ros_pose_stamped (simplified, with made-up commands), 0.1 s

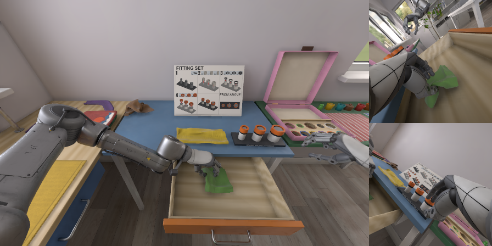R 479 -472 862, 56 32 -77, 66 38 64, 28, tips 15 29 134, 26 73 135, 6 73 136, -11 44 71. L 476 -111 706, 0 -31 -95, 0 95 -31, 30, tips 15 -28 134, 25 -74 136, 6 -74 136, -11 -43 71. Base. Head 0 38. Camera 140 -2 1256, 79 0 -62, 0 -100 0
right_pose: {position: {x: 0.4791, y: -0.4716, z: 0.8623}, orientation: {x: 0.470, y: 0.814, z: 0.295, w: 0.172}}
right_gripper: {position: 0.0275}
right_thumb: {thumb_x: 0.0151, thumb_y: 0.0291, thumb_z: 0.1339}
right_index: {index_x: 0.0259, index_y: 0.0728, index_z: 0.1352}
right_middle: {middle_x: 0.0063, middle_y: 0.0728, middle_z: 0.1356}
right_ring: {ring_x: -0.0106, ring_y: 0.0439, ring_z: 0.0709}
left_pose: {position: {x: 0.4755, y: -0.1112, z: 0.7060}, orientation: {x: 0.000, y: 0.987, z: -0.159, w: 0.000}}
left_gripper: {position: 0.0301}
left_thumb: {thumb_x: 0.0148, thumb_y: -0.0276, thumb_z: 0.1343}
left_index: {index_x: 0.0253, index_y: -0.0738, index_z: 0.1357}
left_middle: {middle_x: 0.0064, middle_y: -0.0741, middle_z: 0.1355}
left_ring: {ring_x: -0.0106, ring_y: -0.0432, ring_z: 0.0711}
base: {forward: 0.0000, left: 0.0000, turn_left: 0.000}
head: {pan: 0.001, tilt: 0.663}

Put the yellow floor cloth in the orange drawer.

right_pose: {position: {x: 0.4792, y: -0.4717, z: 0.8623}, orientation: {x: 0.470, y: 0.814, z: 0.295, w: 0.172}}
right_thumb: {thumb_x: 0.0151, thumb_y: 0.0298, thumb_z: 0.1337}
right_index: {index_x: 0.0257, index_y: 0.0736, index_z: 0.1353}
right_middle: {middle_x: 0.0064, middle_y: 0.0730, middle_z: 0.1354}
right_ring: {ring_x: -0.0106, ring_y: 0.0439, ring_z: 0.0706}
left_pose: {position: {x: 0.4754, y: -0.1060, z: 0.7091}, orientation: {x: 0.000, y: 0.987, z: -0.159, w: 0.000}}
left_gripper: {position: 0.0305}
left_thumb: {thumb_x: 0.0143, thumb_y: -0.0269, thumb_z: 0.1347}
left_index: {index_x: 0.0253, index_y: -0.0739, index_z: 0.1357}
left_middle: {middle_x: 0.0064, middle_y: -0.0738, middle_z: 0.1360}
left_ring: {ring_x: -0.0107, ring_y: -0.0432, ring_z: 0.0706}
base: {forward: 0.0001, left: 0.0002, turn_left: 0.000}
